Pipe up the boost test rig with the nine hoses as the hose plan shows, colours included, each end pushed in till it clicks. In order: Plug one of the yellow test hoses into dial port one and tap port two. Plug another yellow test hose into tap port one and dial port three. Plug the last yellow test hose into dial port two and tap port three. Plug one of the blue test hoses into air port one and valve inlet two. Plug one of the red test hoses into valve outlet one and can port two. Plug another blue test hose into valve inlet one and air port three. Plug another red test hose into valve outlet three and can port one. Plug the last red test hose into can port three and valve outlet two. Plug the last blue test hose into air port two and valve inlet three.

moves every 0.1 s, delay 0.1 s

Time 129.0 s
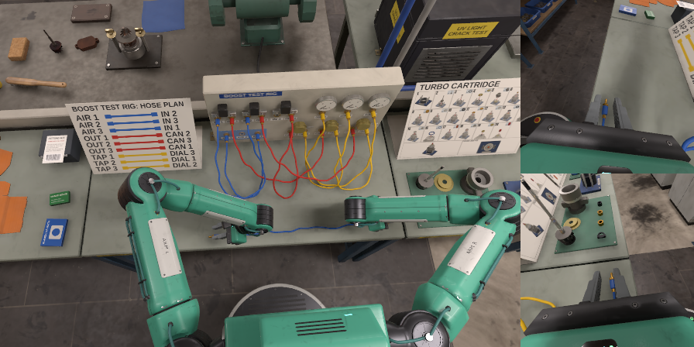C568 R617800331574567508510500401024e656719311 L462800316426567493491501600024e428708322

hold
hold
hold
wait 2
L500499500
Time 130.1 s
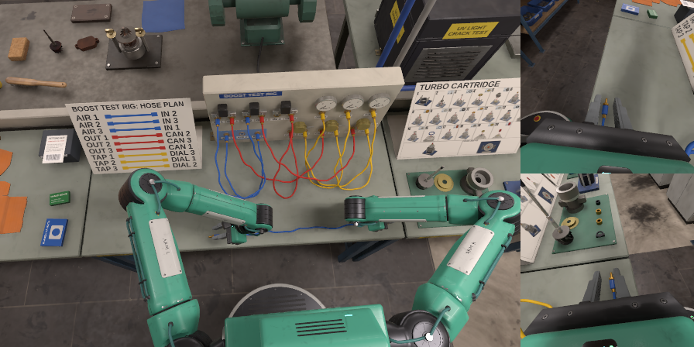C568 R617801331574567507510500400024e656720311 L462801316426567492490500599024e428709322

R497529496500501500500 L501528501
R497527498 L500526500
R498522498 L500521499501501499500
R499515498 L500515499
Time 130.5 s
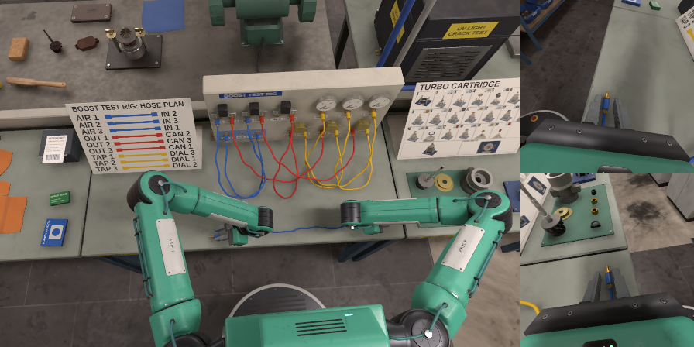C568 R616812330574567506509500400024e653726313 L463811317426566493491501600024e431717323

R500507498 L499508499
L499502499500500500500
hold
hold
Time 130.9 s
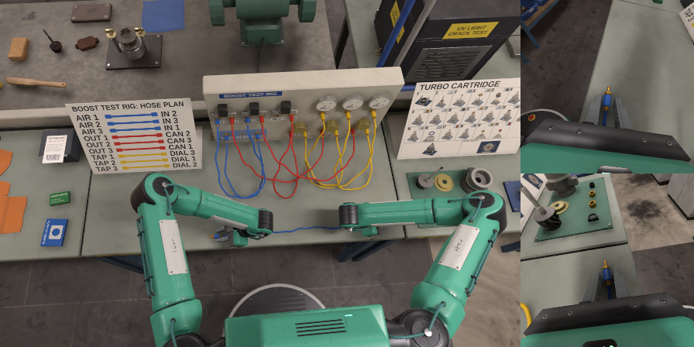C568 R616816330574567507509500400023e652728314 L463815317426567493491500600024e432720323

R500500499500500500477 L499499499500500500477
hold
hold
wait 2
L500500499
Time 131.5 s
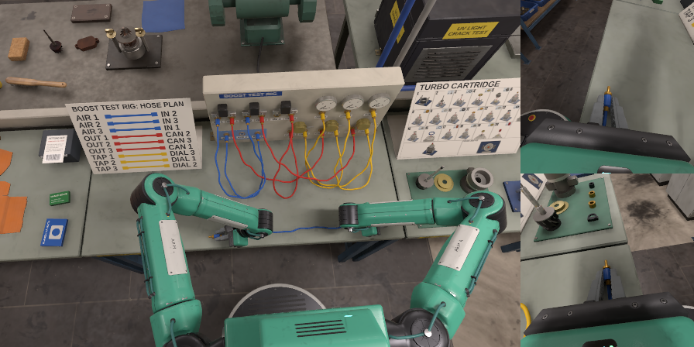C568 R616816329574567506509500400014e652728314 L463815317426567493491500600014e432720323

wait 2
R495482500500496500500 L504482500500503500500
R491463500500493500500 L508464500500507500500e504472503
R487450500500490500500 L510453502500510500500
R484448502500488500500e501470503 L510450505500512500500
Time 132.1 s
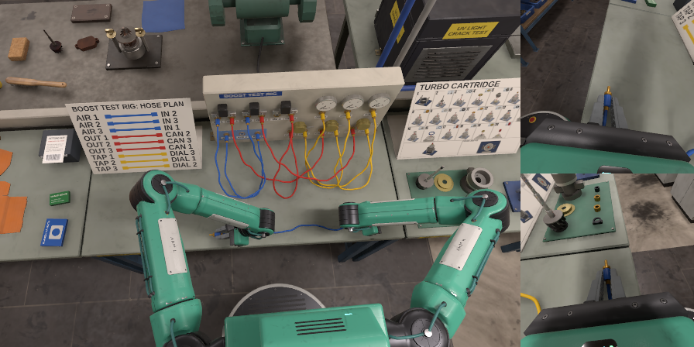C568 R614809330574567510514500401014e653725314 L464808317426567497496500600014e432714323

R479451510501485500500 L507453513500515500500
R475457519501483499500 L502460522500518500500
R472464525500482499500 L499468528500519500500
R472470528500481499500 L497473531501519500500
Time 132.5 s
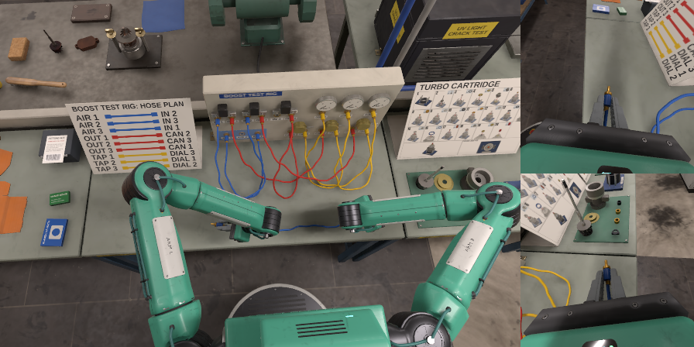C568 R606789334570567526535500406014e652713316 L468789323427567513518500598014e433698322

R472473528500481499500 L496476532501520500500
R472473527500481500500 L497476530500520500500
R470473528501481500500 L498476530500520500500
R470473528501480500500 L498476531501519500500
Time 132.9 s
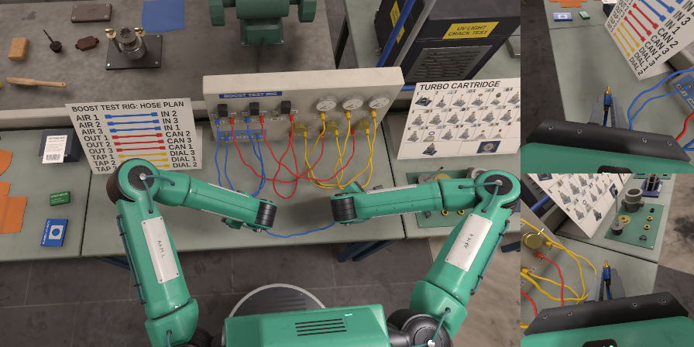C568 R594778347560567544559500419014e646704320 L467779336434567534546500589014e429686318

R468475527500480500500 L498479530501519500500
R466478525500481500500 L499482529500520500500
R462481523501481500500 L502487527500520500500e477499488
R459483522501481500500 L503491526501520499500e475507489
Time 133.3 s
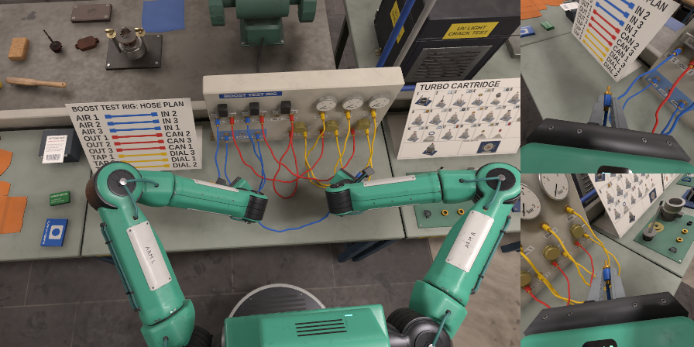C568 R580767359546566559580499440014e642696322 L466770350446567552569500572014e422677312

R456486521500481500500 L504496525501519499500e478509491
R453489519500481500500 L505498524501520500500e478516492
R449491517500481500500 L507502523500520500500e480517493
R446493516500480500500 L508505522500520500500
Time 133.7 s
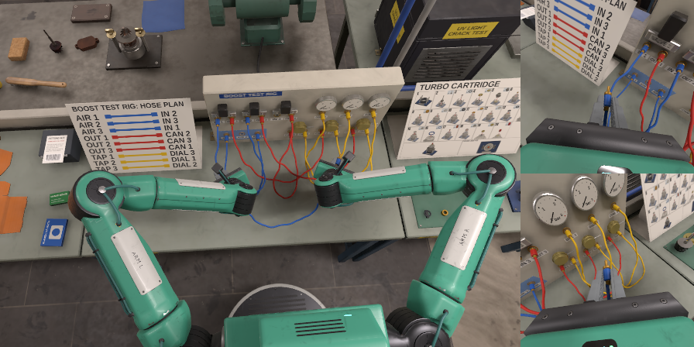C568 R559761369525566571594499467014e631691327 L468768363466566567589500546014e410682307

R446496517500481501500e473496511 L510510523500519499500
R447498520500482501500 L513514525501519499500e489519499
R450501524501484501500 L516522529501516499500e495531506
R454505527501487500500 L517530532500513500500e506532513
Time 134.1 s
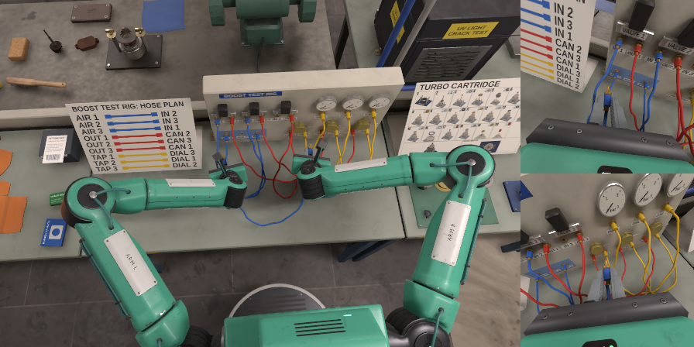C568 R539760376508566575600499491014e622690330 L472771372483566573597499523014e407686306

R464510529500492500500 L518536533500509500500e516530518
R472512529500495501500 L520538533500505499500e524529521
R479512527500497501500 L519538531500503499500e528531521
R484511524500498500500 L517534529e527528518
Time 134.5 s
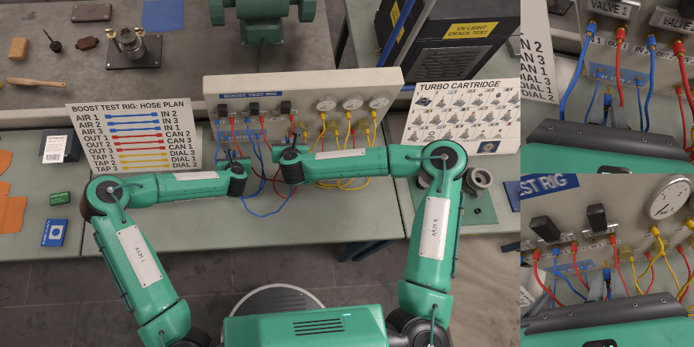C568 R521764390497566575600499505014e608694335 L480788388494566575600499509014e415702315

R488509521 L512525523501501500500
R493506518 L506514518
R497504516500500501500 L502507516
R500502515 L501503516
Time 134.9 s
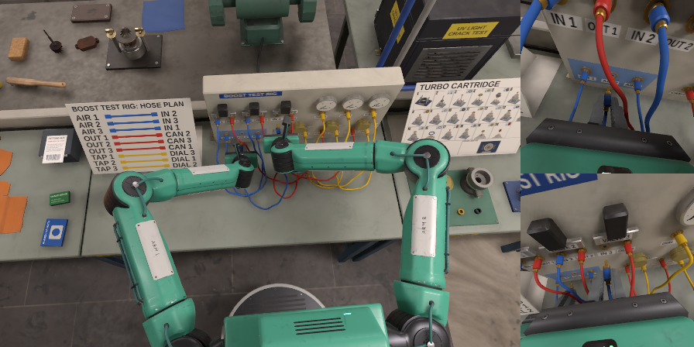C568 R516768398496566575600499506014e603697337 L484797397495566575600499507014e420707318

R501501509 L501501509
hold
L500499499
hold
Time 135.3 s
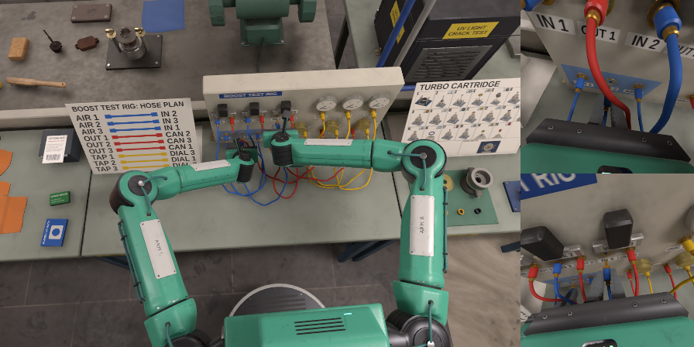C568 R516769403495566575600500507014e602698337 L484798402495566575600499507014e422709319

hold
hold
R501499500
R502499499 L501499499
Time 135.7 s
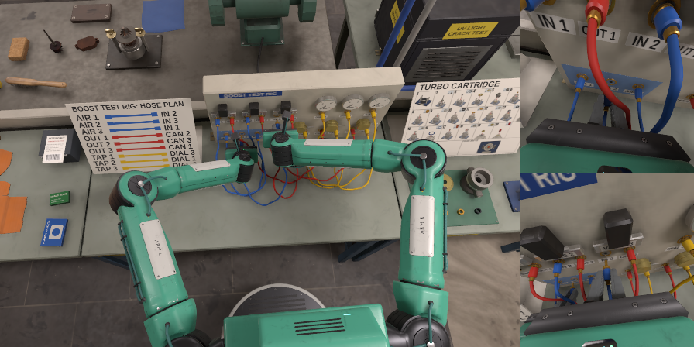C568 R516769403495566575600500506014e602698337 L484798402495566575600499507014e422709319

hold
hold
hold
R501499504500499500500 L502500502499501500500
R502499509499498500500 L503500506
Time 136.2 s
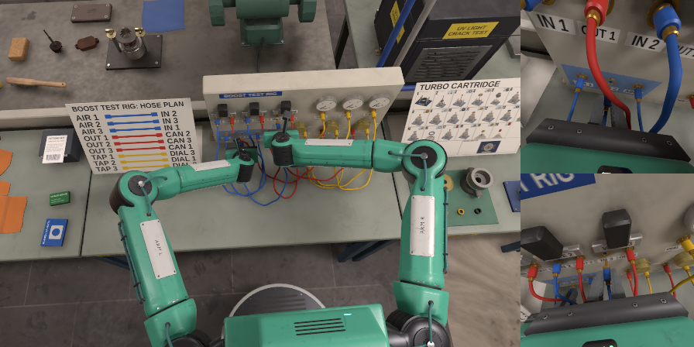C568 R516769403495566575600500506014e603698337 L484798402495566575600499507014e422709319

R502499510 L502500508
R501498508 L501499508
R499499506 L500499507
R499499506 L499498507
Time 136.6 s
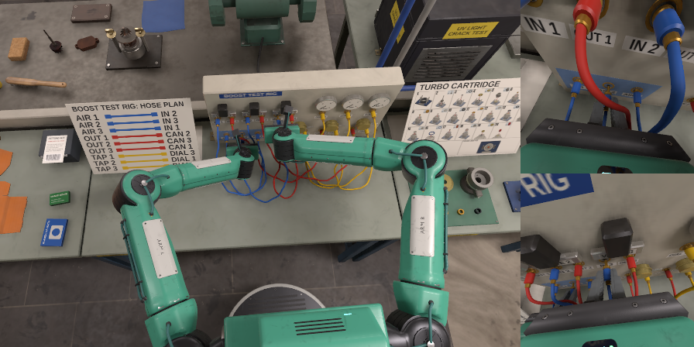C568 R517769407494567574600500508014e603699337 L485799405496566575600499506014e424709320

R500499507 L500499508
R501499507 L500499509
R501499507
hold
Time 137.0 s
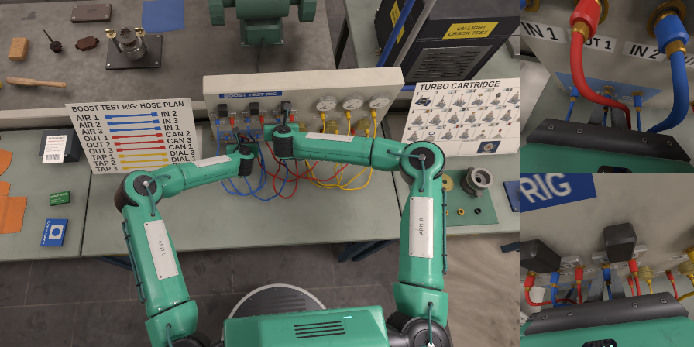C568 R516769409494567574600500508014e601699337 L485799407495567574600499507014e426710321

hold
R501499507 L500498508
R500499511 L500498510
R500499514 L500497513500501500500
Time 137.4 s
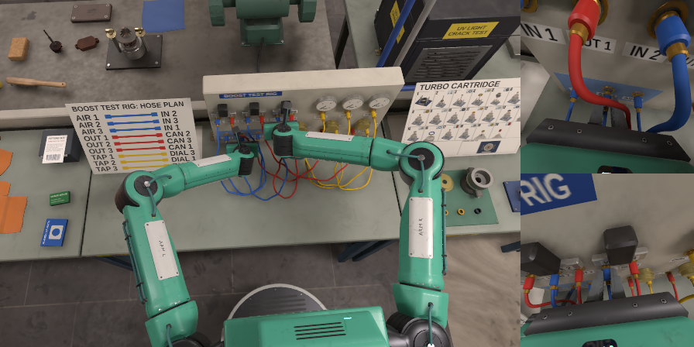C568 R516769409494568574600500508014e601699337 L485799407495567574600499507014e426710321

R500499515501500500500 L500497515500501499500
R500499512502500500500 L500498515502500499500
R501499510504500501500 L500498512504500500500
R501499506 L501499504
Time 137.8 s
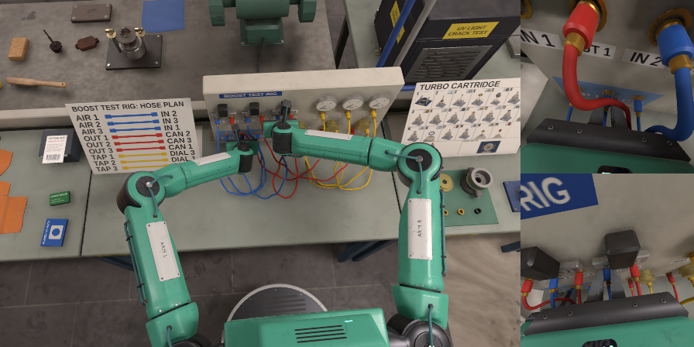C568 R516769411495568573600499508014e600700337 L484799409495567574600499507014e427710321

R502499502502500500500 L501498499501501500500
R502499499 L501498497
R502499498 L501498495
L502498496499500499500
